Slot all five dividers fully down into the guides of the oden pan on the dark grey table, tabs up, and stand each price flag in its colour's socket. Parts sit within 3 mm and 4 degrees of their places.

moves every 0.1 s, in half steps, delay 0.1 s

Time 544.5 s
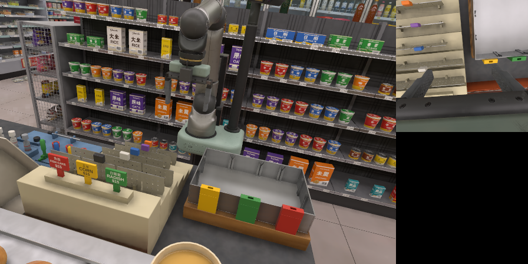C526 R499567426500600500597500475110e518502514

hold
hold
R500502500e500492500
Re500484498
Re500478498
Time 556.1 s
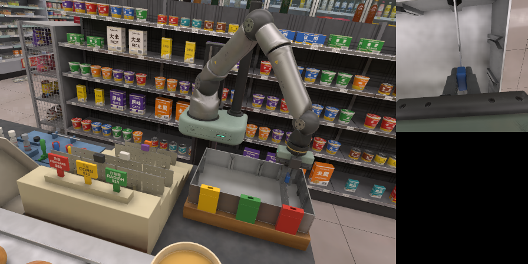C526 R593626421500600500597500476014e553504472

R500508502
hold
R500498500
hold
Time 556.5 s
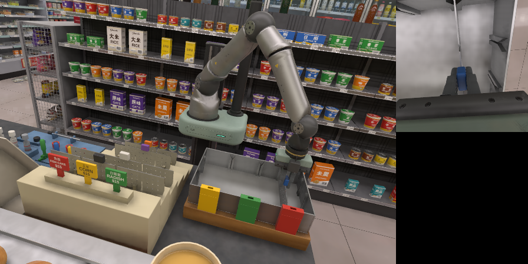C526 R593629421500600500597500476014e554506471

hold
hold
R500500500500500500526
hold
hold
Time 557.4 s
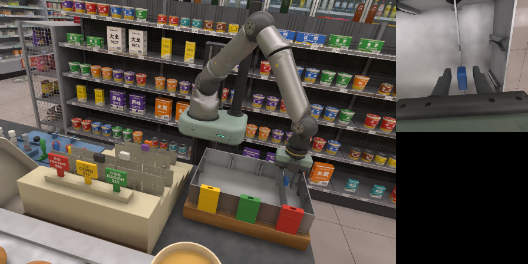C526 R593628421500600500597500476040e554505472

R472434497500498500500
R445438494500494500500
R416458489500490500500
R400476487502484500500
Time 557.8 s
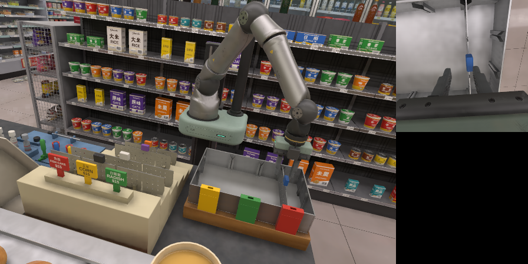C526 R586616420500600499598500478040e547498477

R396484488502476500500
R396486488500470502500
R398486487500466502500
R400484487500464500500
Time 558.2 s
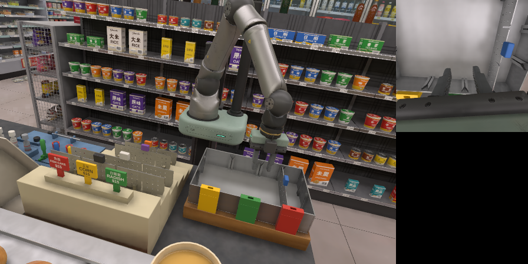C526 R564611418500600500600500495040e534493479

R400486489500464500500
R400486489500464500500
R402486487500464500500
R400486487500464502500
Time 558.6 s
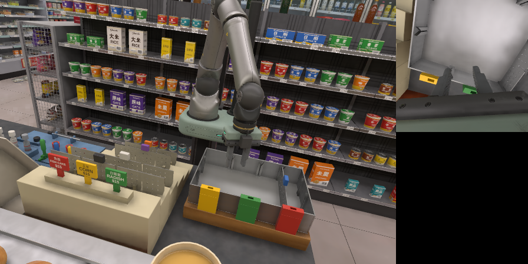C526 R542608415500600500597500523040e523491481

R400486487500464502500
R400486487500464500500
R400486487500464500500
R402486489500464500500
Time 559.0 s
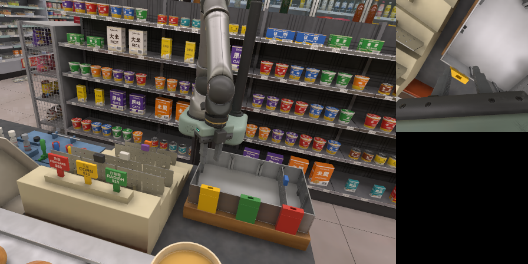C526 R519605412500600500588500548040e512490483

R402486489500462500500
R400484487500464500500
R400486487500464502500
R402486487500464502500
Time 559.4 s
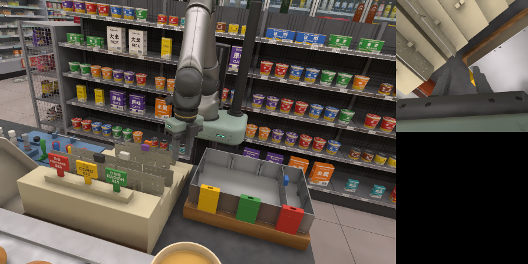C526 R497601409500600500571500571040e502491484

R400486489500464500500
R398486489500464500500
R400486487498464500500
R400486487498466500500
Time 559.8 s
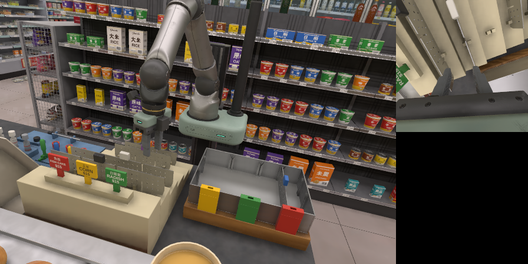C526 R475598407500600500548500587040e492494483

R396486488500472500500
R400488487500478500500
R410492488500486502500
R427500492500492502500
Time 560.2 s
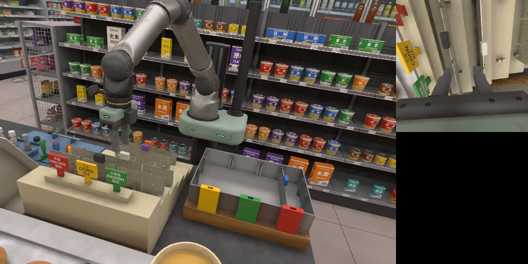C526 R452595404501600500528500596040e481500482

R447508494
R467512496
R486514498
R498512498
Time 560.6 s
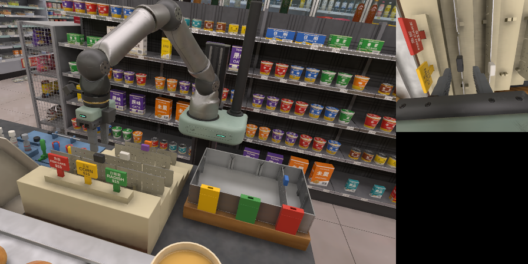C526 R440596403500600500525500597040e475506480

R500510500
hold
R500502500
R502500500500498500500
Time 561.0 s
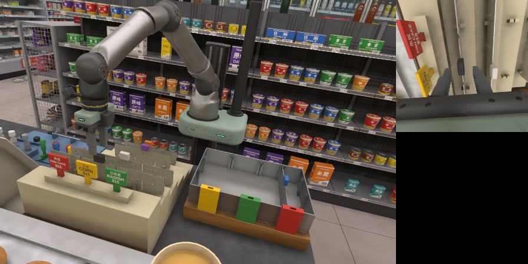C526 R439598402500600500525500597040e474506479

hold
hold
R502518502
R502538502
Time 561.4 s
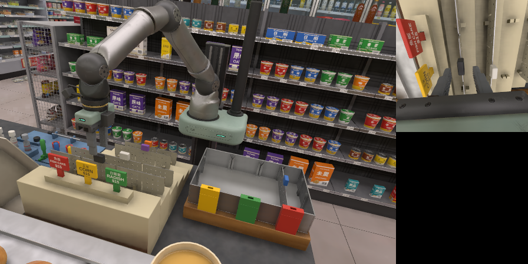C526 R440598402500600500524500597040e474506479

R502550500
R502548500
R500538502
R500524500
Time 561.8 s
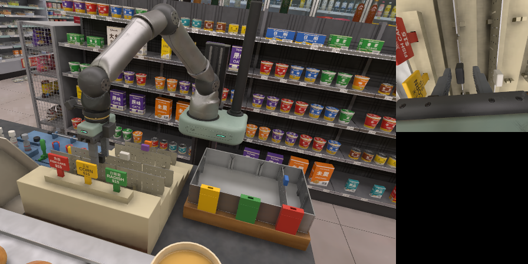C526 R440608403500600500524500597040e473509477

R500510500
hold
hold
R500500500500500500460
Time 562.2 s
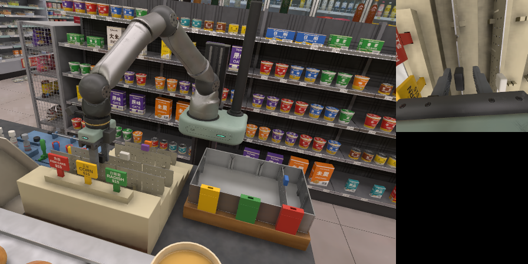C526 R440611403500600500524500597040e472510476

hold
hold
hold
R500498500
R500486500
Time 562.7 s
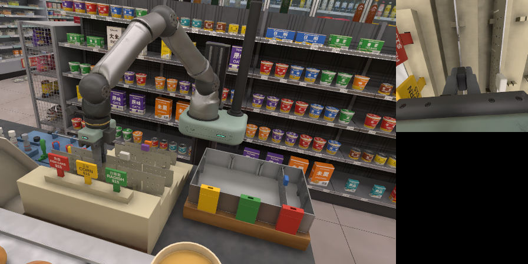C526 R440611403500600500524500597014e472510476

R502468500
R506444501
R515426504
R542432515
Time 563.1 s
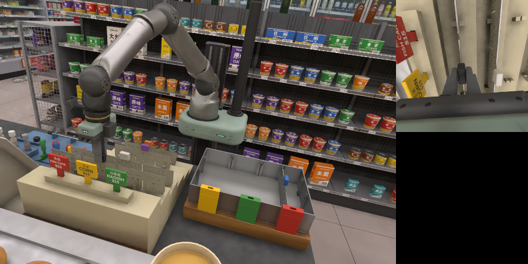C526 R441604403500600500524500597014e474508478

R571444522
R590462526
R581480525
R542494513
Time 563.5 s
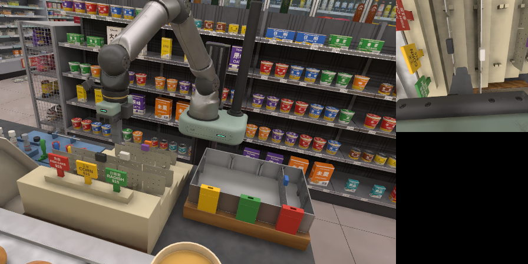C526 R454592407500600500524500597000e483497485

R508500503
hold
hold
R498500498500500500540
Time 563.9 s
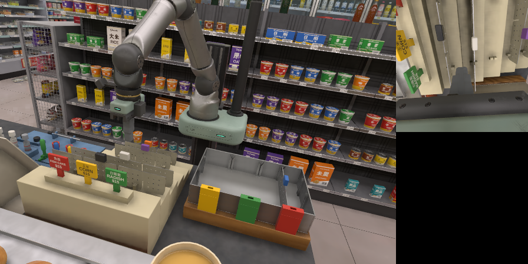C526 R460591409500600500524500597000e486495487

R479502494
R458504487
R433508477
R421512475
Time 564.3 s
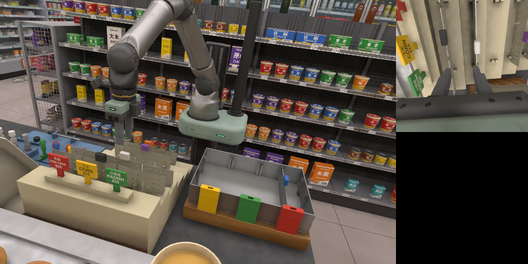C526 R455591407500600500524500597040e484497485

R433520479
R456524485
R479522492
R494518499
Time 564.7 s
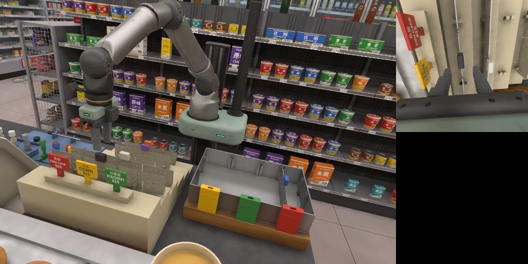C526 R441595403500600500524500597040e476505480

R500512500
R500508500
hold
hold
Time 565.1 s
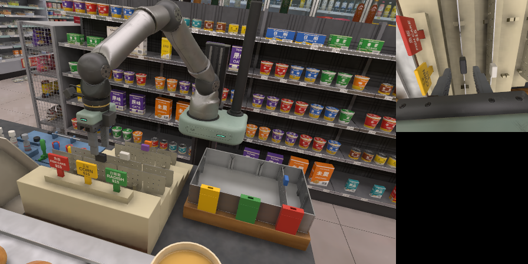C526 R440598402500600500524500597040e475506479

hold
R500520500
R500540500
R500550498
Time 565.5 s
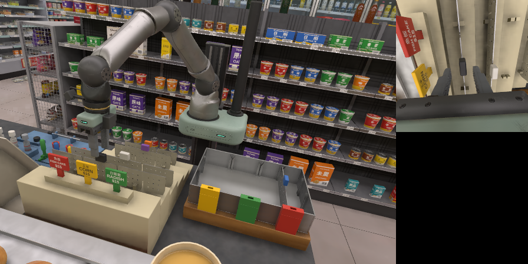C526 R441601403500600500524500597040e475506479

R500546500
R500536500
R500524500
hold
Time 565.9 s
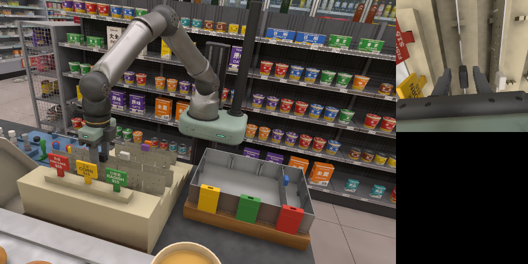C526 R440610402500600500524500597040e473510476

hold
R500500498
hold
R500500500500502498460
hold
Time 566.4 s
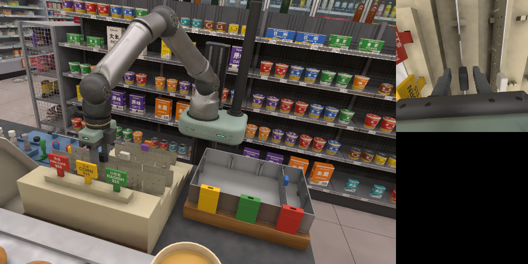C526 R440611402500600500524500597040e472510476

R500500500500500500500
hold
R500498500
R500486500
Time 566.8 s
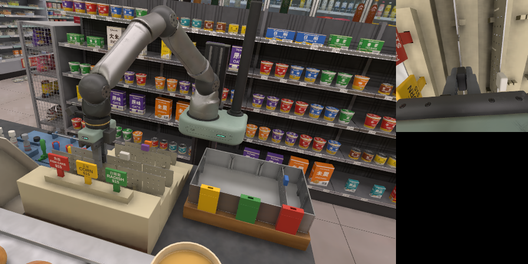C526 R440611402500600500524500597014e472511476

R502470500
R506444501
R515426504
R542426513
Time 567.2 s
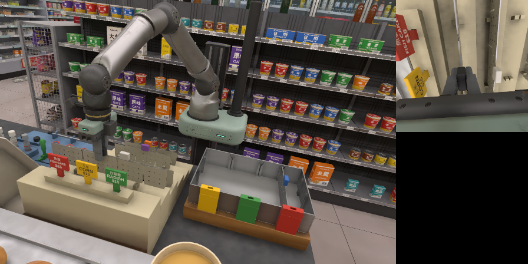C526 R441603402500600500524500597014e474508478

R569438522
R590456528
R598476531
R602492531
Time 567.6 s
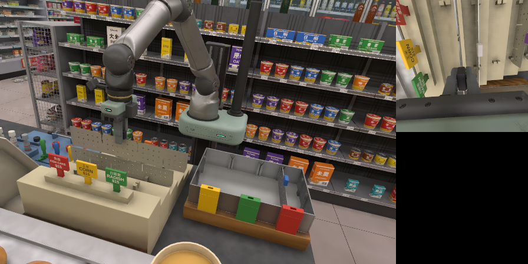C526 R457591408500600500524500597014e483497485

R602498531
R602500531
R600500531
R600500533
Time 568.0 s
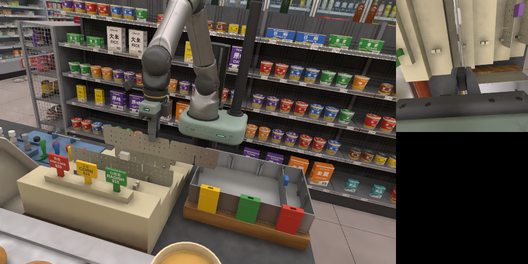C526 R480591415500600500525500597014e494489491

R602502533
R602502531
R602502531
R602500531
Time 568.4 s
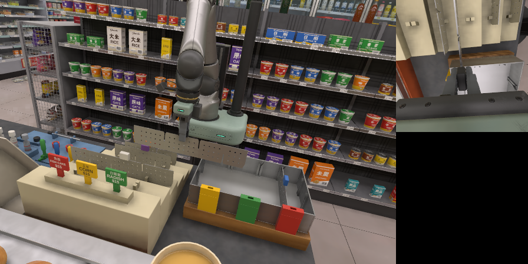C526 R503592422500600500525500597014e504485497

R600500531
R600502531
R602502533
R602500533
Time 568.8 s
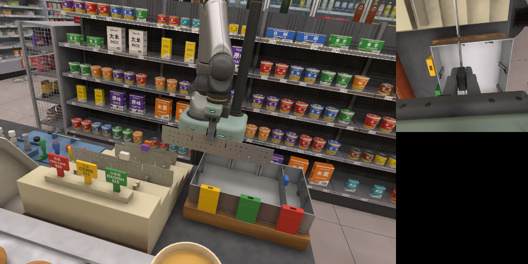C526 R525593429500600500525500597014e512482501

R602500531
R600504531
R598510531
R590518528
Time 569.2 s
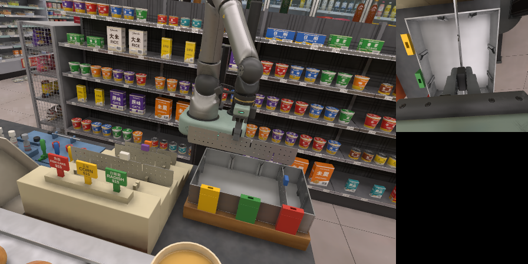C526 R548594436500600500525500597014e518481502

R577526523
R550532514
R527532507
R510524503
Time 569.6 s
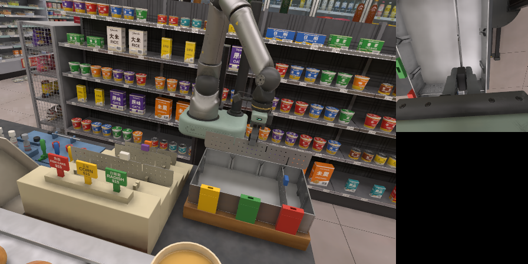C526 R562601440500600500524500597014e522483497

R502514502
R500508500
R500504500
hold
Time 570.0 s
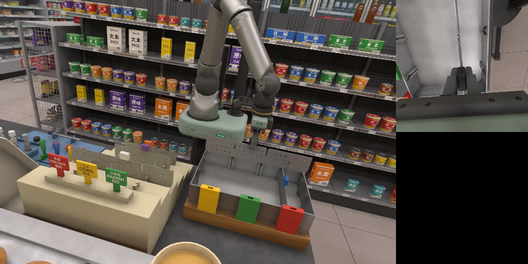C526 R563604440500600500524500597014e523484494

hold
R500498500
hold
R500502500
R500514502
R500530502
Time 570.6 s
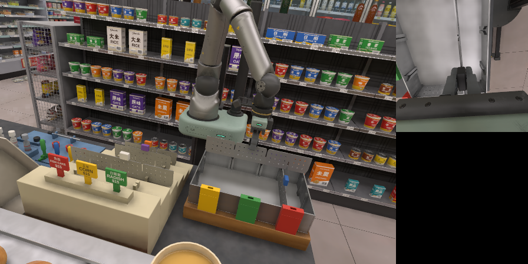C526 R563605440500600500524500597014e523485493

R500538502
R500540500
R500540500
R500538500
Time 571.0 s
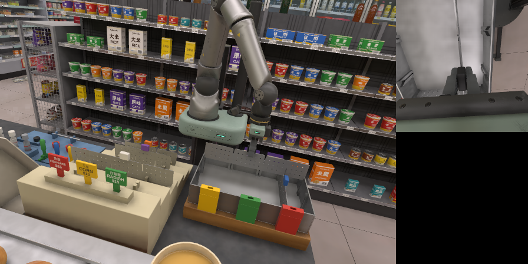C526 R563613441500600500524500597014e524487487

R500538500
R500538500
R500536500
R500534502
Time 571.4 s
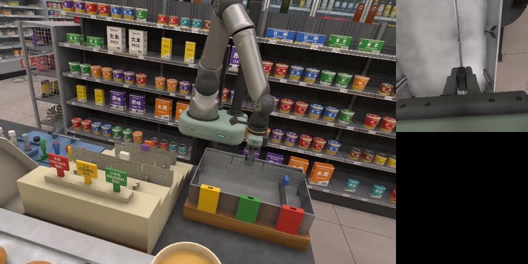C526 R563622441500600500524500597014e526491480

R500526502
R500518500
hold
R500500500
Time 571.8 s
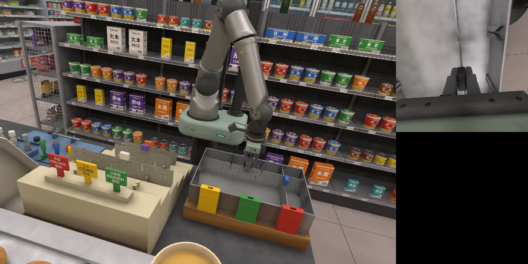C526 R563629441500600500524500597014e528494476

hold
hold
R500500500500500500526
hold
hold
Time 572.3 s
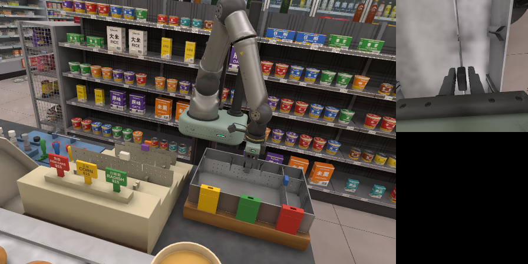C526 R563629441500600500524500597037e528494476

hold
R500490500
R500470500
R488452499
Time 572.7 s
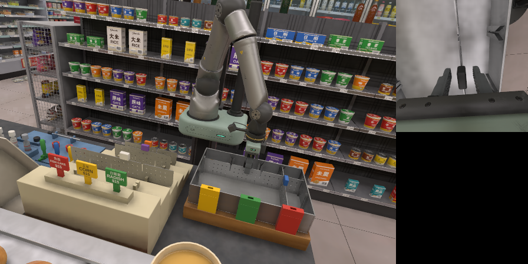C526 R563627441500600500524500597040e528494476

R468440502
R440450503
R412476504
R398498504
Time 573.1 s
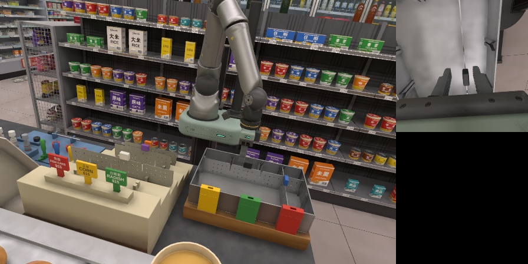C526 R553617441500600500524500597040e521488486

R394506506
R394508510
R393506514
R396506520
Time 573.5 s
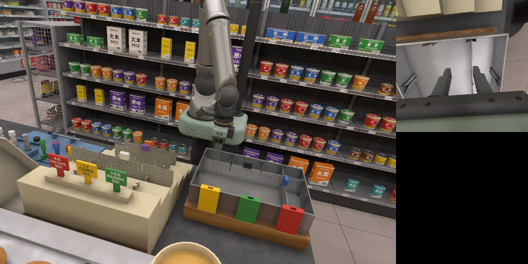C526 R530618443501600500524500597040e512486492

R398508524
R398508528
R399508534
R402506541
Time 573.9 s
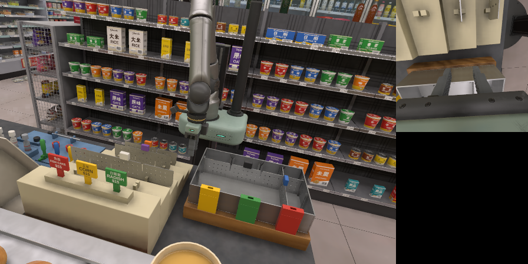C526 R507619448501600500524500597040e503485497

R405506549
R410508557
R414508562
R419506568500500502500
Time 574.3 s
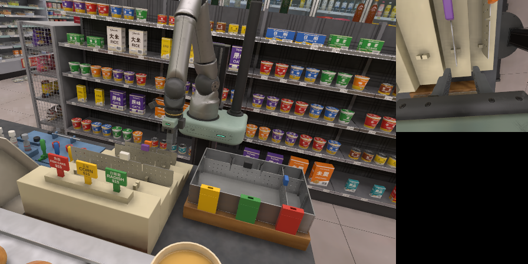C526 R486621460501600500524500597040e496484503

R419506570
R425508567
R431512562
R443514551
